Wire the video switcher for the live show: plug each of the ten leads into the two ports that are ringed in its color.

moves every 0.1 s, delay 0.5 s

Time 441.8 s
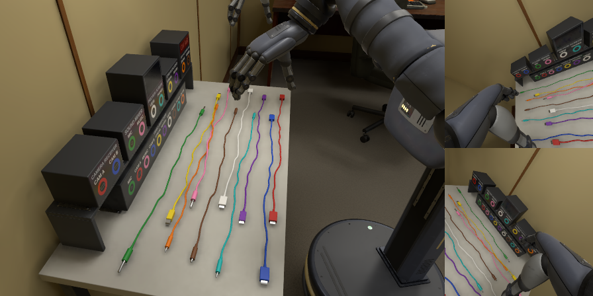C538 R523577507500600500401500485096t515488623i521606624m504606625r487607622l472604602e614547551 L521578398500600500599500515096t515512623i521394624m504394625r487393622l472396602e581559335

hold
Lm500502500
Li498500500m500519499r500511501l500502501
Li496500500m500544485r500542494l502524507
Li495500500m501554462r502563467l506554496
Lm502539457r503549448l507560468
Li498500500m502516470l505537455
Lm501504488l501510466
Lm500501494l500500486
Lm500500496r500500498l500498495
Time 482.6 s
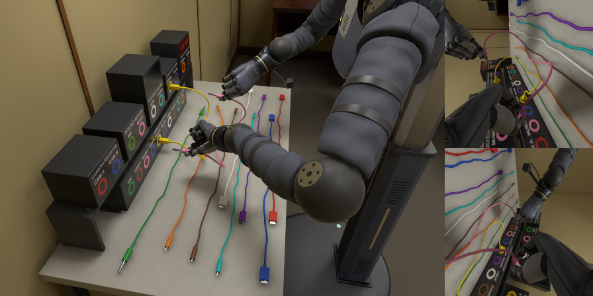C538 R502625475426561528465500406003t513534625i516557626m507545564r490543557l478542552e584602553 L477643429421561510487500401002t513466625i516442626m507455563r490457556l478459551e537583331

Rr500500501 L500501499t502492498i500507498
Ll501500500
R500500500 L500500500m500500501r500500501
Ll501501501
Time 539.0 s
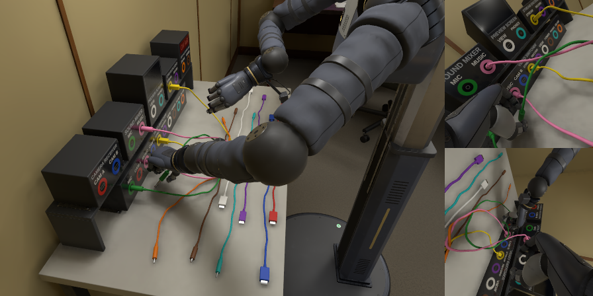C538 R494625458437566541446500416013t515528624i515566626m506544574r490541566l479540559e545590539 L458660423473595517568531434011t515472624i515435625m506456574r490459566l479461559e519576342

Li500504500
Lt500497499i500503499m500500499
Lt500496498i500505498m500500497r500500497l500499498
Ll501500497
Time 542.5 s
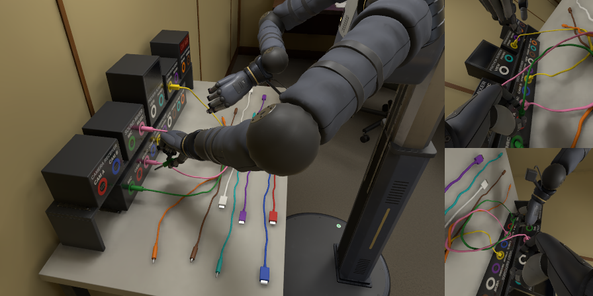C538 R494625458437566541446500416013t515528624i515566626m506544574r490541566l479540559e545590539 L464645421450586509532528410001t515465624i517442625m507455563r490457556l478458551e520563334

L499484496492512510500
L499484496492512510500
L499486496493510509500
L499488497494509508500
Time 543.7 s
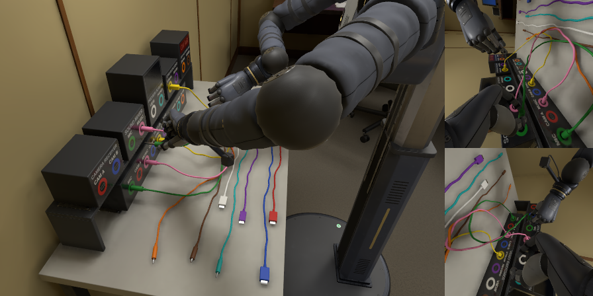C538 R494625458437566541446500416013t515528624i515566626m506544574r490541566l479540559e545590539 L462627417425564515481500402001t516465624i517442625m507455563r490457556l478458551e521548328

L489503503501497499500
L489503503
L490503503500498500500
L492502502
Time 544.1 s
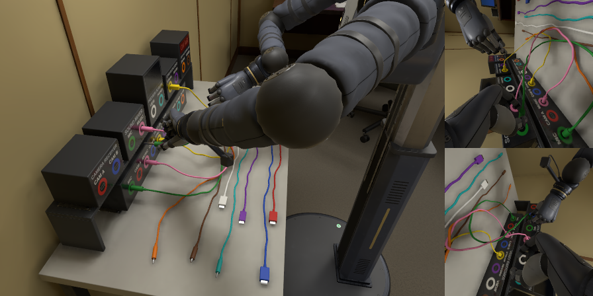C538 R494625458437566541446500416013t515528624i515566626m506544574r490541566l479540559e545590539 L462627416424564515481500402001t516465624i517442625m507455563r490457556l478459551e521548329

L493500501
L495500501
L496499501
L497499501
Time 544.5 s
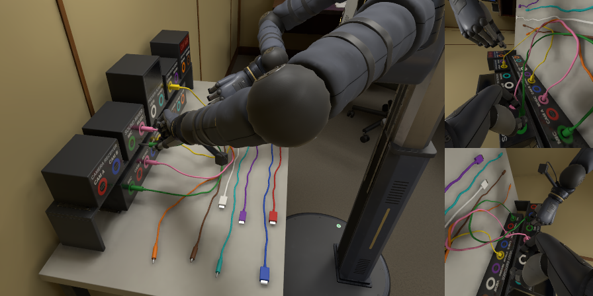C538 R494625458437566541446500416013t515528624i515566626m506544574r490541566l479540559e545590539 L457629418425564513484501401001t516465624i517442625m507455563r490457556l478459551e519550331

L498500500
L498500500
hold
L499500501
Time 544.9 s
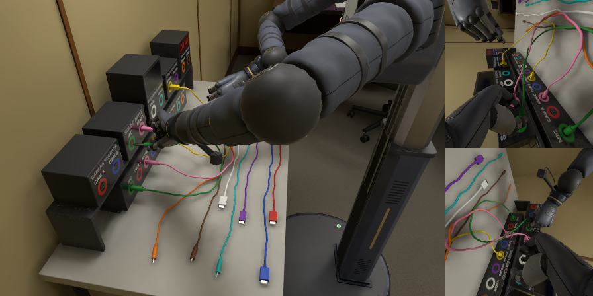C538 R494625458437566541446500416013t515528624i515566626m506544574r490541566l479540559e545590539 L454629418424564511485500401001t517465624i517442625m507455563r490457556l478459551e517550333

L498500500
L498500500
hold
hold
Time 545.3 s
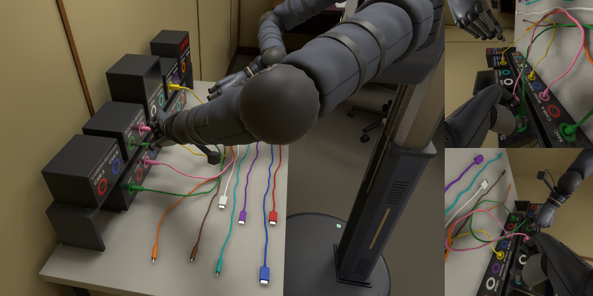C538 R494625458437566541446500416013t515528624i515566626m506544574r490541566l479540559e545590539 L453629419424564511485500401001t517465624i517442625m507455563r490457556l478459551e517550333

L495500500t501480493i503521491
L493499501t501478492i503522490
L490499500
L487499500500500501500
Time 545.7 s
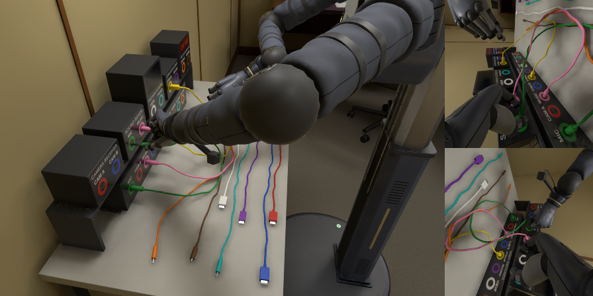C538 R494625458437566541446500416013t515528624i515566626m506544574r490541566l479540559e545590539 L453629419424564512485500401001t517465624i517442625m507455563r490457556l478459551e516551333

L490501500500501500500
L492499499500501500500
L494499499500501500500
L495499499
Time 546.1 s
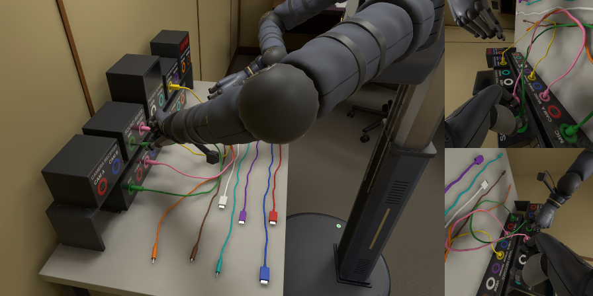C538 R494625458437566541446500416013t515528624i515566626m506544574r490541566l479540559e545590539 L452629419425565512485500401001t518465624i516442625m507455563r490457556l478459551e516551334

L495500499500500501500
hold
hold
hold
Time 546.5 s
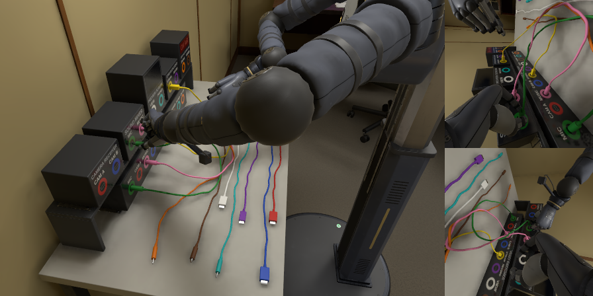C538 R494625458437566541446500416013t515528624i515566626m506544574r490541566l479540559e545590539 L448629419425565513483501401001t516465624i516443625m507455563r490457556l478459551e516552335

L498500500t500488496i502511496
L499500500500500500500t501500500i500501500
L499500500t500501500i500499500
L500500500t500502500i500498500
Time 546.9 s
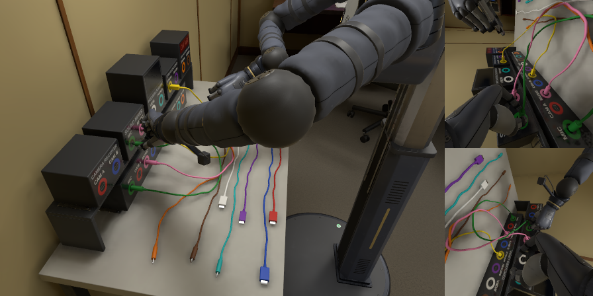C538 R494625458437566541446500416013t515528624i515566626m506544574r490541566l479540559e545590539 L448629419425564513483500402001t517465624i516443625m507455563r490457556l478459551e516553335

L504500499t500503500i500497500
L508500499500500499500t500504500i500497500
L511500498500501499500
L512500498t499501500i499498500m500501505r500501502l501501504
L511501498500501499500i499498500m500501504r500502506l500501503
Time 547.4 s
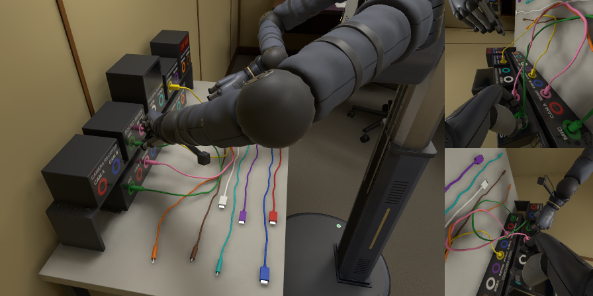C538 R494625458437566541446500416013t515528624i515566626m506544574r490541566l479540559e545590539 L448629419425564514483500402004t517467625i516441625m507455563r490457556l478459551e516553335

L507500498t499500500m500501508r500501504l501502505
Lt499500500i500499500l500501503
Lr500500502
Lm500500502l500500502
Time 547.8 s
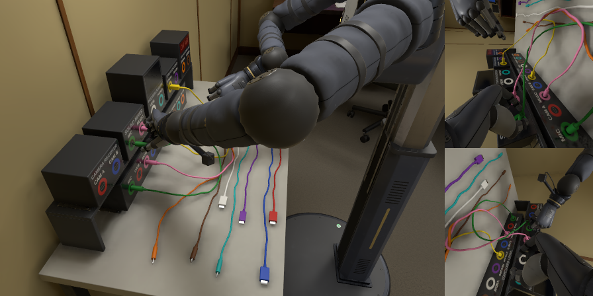C538 R494625458437566541446500416013t515528624i515566626m506544574r490541566l479540559e545590539 L451629419425565514482501402009t517471625i516438625m507455563r490457556l478459551e517552333

Lm499500502r500500502
L500500501499500500500t500495500i500504500m499499503r500501504l501500503
Lt500494500i500505500
L501500501i500505500
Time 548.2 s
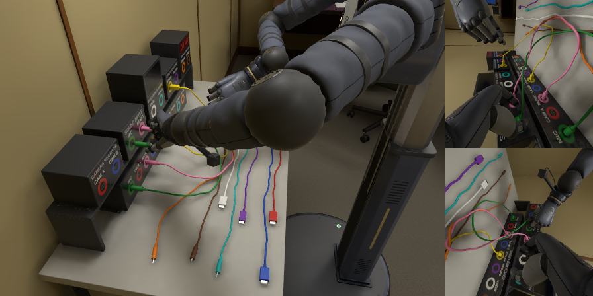C538 R494625458437566541446500416013t515528624i515566626m506544574r490541566l479540559e545590539 L454629418426566515481501402010t515471625i515435625m507457571r490459561l478461556e518551332

Lt500495500i501505500
Lt500495500i501505500
Lt500495500i501505500
Lt499498500i500505500
L500499500t500498499i500503499
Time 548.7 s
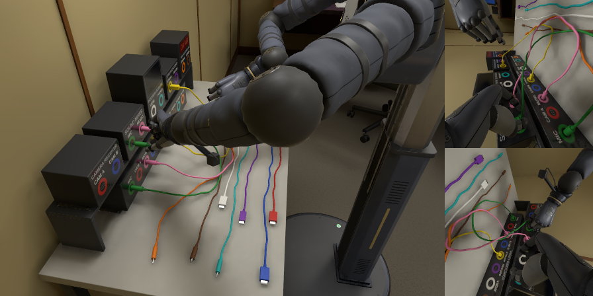C538 R494625458437566541446500416013t515528624i515566626m506544574r490541566l479540559e545590539 L454629418426566514481500402007t515469625i515437626m506457574r490460565l478461559e517550333

L499499500t500490497i501509497m500500499r500500499l500500499
L497499500t501484495i502514495m500500497r500500497l500500497
L496500501t501481494i503517494l501500497
L494499500t501481493i503518493m500500497r500500497
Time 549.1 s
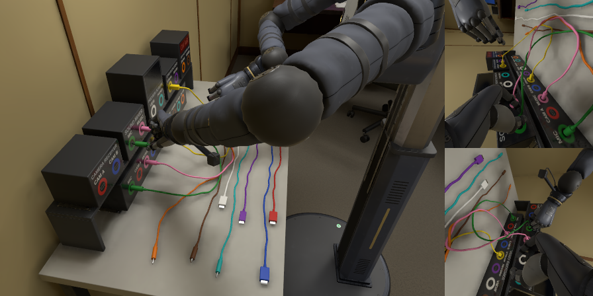C538 R494625458437566541446500416013t515528624i515566626m506544574r490541566l479540559e545590539 L454629418426566514482500402000t515463625i516444626m506456575r490460566l479461560e517550332

L492499500499500501500i504519492m501500497r500500497l501499498
L490499501t502480492m501500497l500500498
L489499501m500500497r500500497l500500498
L489499499m500500497l500500498
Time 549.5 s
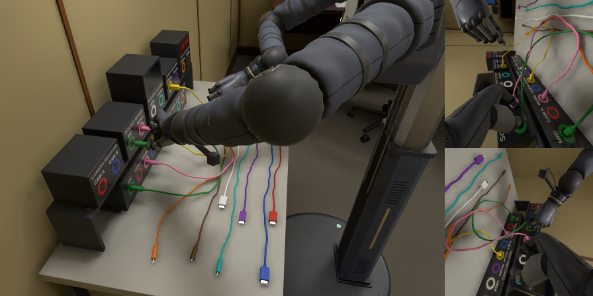C538 R494625458437566541446500416013t515528624i515566626m506544574r490541566l479540559e545590539 L454629418426566514481500402000t515462625i516445626m506456573r490460565l478461558e517550332

L489499498m500500497r500499497l500499498
L490499499
L490498500m500500497r500499498l500499498
L488497499
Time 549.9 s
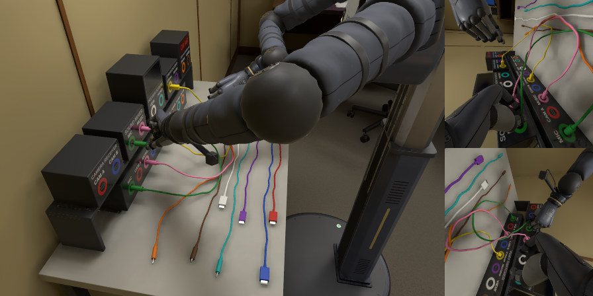C538 R494625458436566541446500416013t515528624i515566626m506544574r490541566l479540559e545590539 L453629418426566514481499402000t515461625i516446626m507456569r490460561l479460555e517550333

L487496498
L486496498m500499499r499499499l500499499
L484496499
L484497498
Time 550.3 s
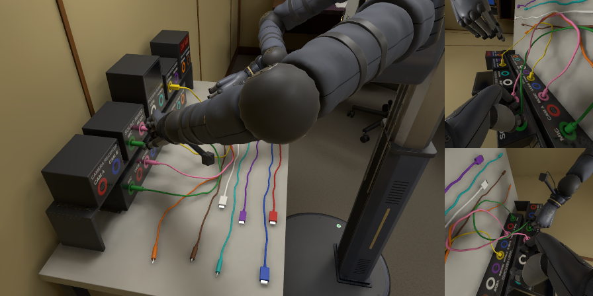C538 R494625458437566541446500416013t515528624i515566626m506544574r490541566l479540559e545590539 L451629418426566514480499402000t515461625i516446626m507456566r490459558l479459553e516550334

L485498497r500498499
L486499499
L487499500
hold
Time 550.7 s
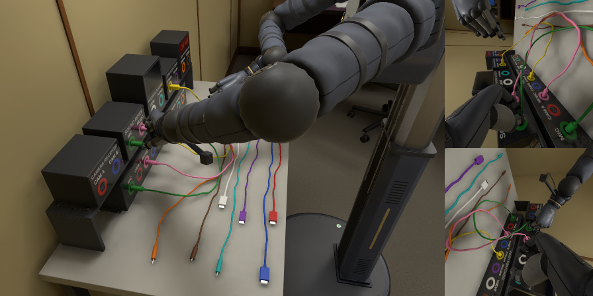C538 R495625458436566541446500416013t515528624i515566626m506544574r490541566l479540559e545590539 L451629418427567514480499402000t516461625i517445626m507455563r490459557l478459551e516550334

L487497499
hold
hold
R499500500t501497500i500503500 L494499499500499501500t498486495i502518493r500501501l500501501
